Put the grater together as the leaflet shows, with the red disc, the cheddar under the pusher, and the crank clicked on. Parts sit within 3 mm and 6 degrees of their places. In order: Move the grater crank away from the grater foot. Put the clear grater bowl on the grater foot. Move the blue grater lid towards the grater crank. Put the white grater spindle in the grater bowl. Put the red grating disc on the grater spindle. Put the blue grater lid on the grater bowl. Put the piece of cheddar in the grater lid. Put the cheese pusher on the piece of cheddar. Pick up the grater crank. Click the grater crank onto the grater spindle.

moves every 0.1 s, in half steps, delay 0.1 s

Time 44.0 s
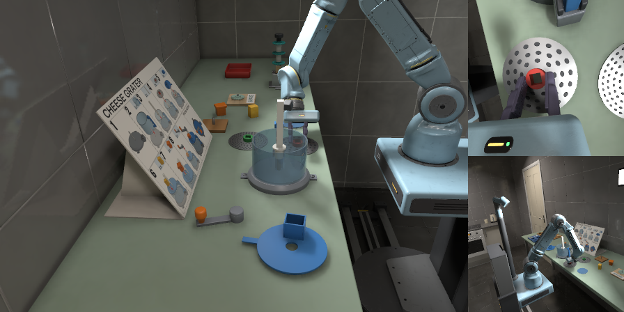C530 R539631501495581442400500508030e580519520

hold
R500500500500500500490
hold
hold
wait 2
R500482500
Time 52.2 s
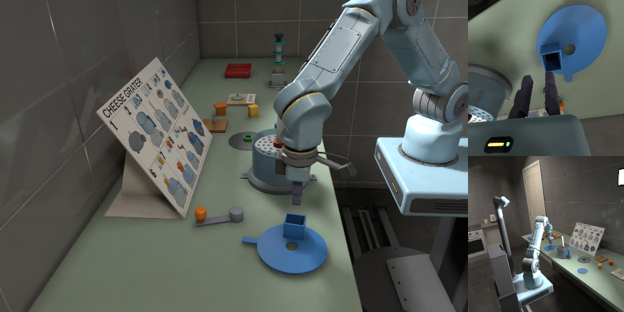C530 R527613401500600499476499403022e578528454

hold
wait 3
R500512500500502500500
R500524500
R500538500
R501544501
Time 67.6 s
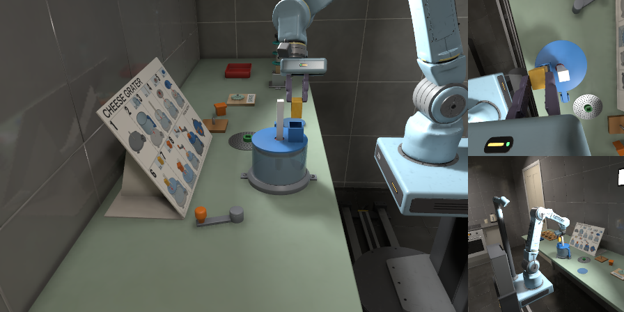C530 R530581455495586450401500511024e605502493

hold
hold
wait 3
R501510501
R503518503
R500522503
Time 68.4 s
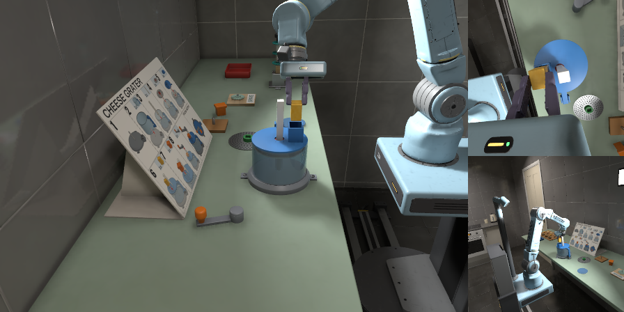C530 R530583455494586450401500511024e605502493

R499520501503500500500
R500522500
R500524500500500500500
R499524501
R499526501
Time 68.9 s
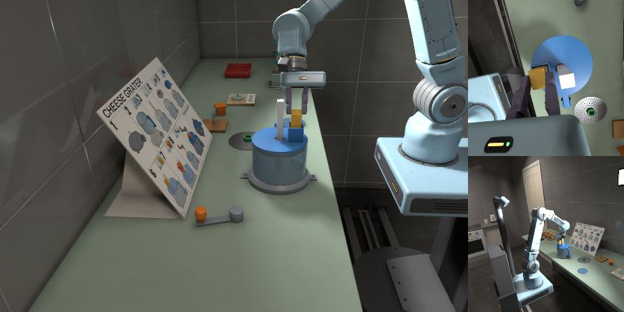C530 R530589456495587450401500511024e601503493

R500522500
R500518500
hold
hold
hold
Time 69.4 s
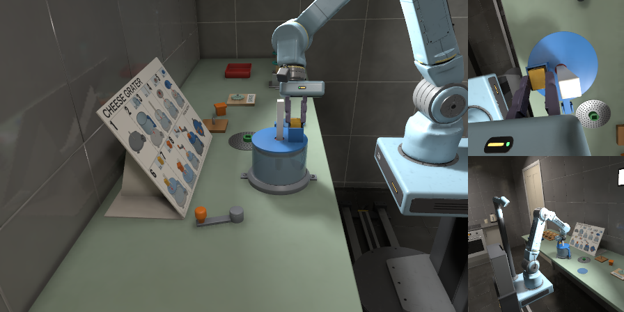C530 R530594456495587450401500511024e599504493

R500500500500500500512
hold
hold
hold
hold
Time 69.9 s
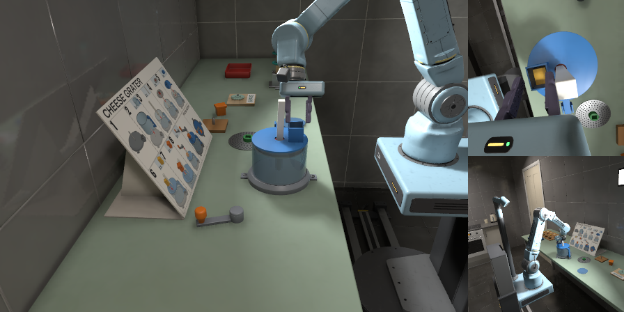C530 R530594456495587450401500511036e599504493

hold
R499488504
R496474507
R496468513
R495472517503500500500
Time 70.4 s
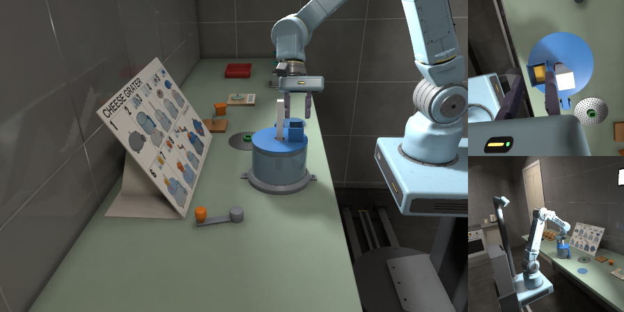C530 R530589457495587450401500511036e601503493

R486484539507496498500
R473500562511492500500
R457512588517490499500
R449518606521488498525
R445524613524488498500
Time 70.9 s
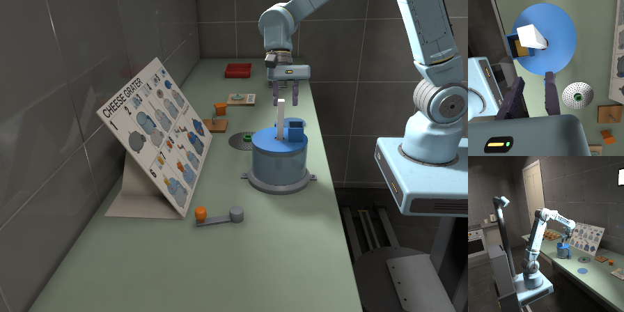C530 R521589476499592461400500504038e595506497

R445526613525488499500
R448526610524488500500
R446528616526486502500
R445528613524486503500
R444528611524488503500e448544533
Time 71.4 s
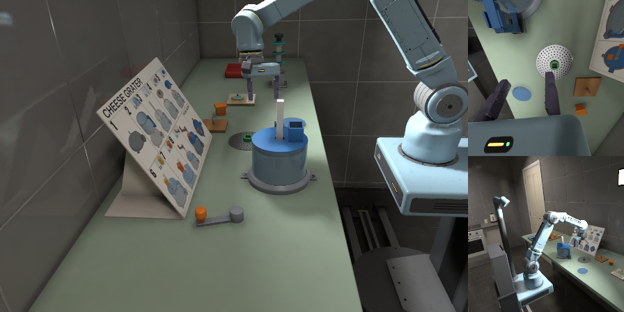C530 R506596507501599483400500492061e580516503

R444530611524488503500
R444530611524488503500
R445528610524488503500
R443530613523486505500
R442530610524486506500
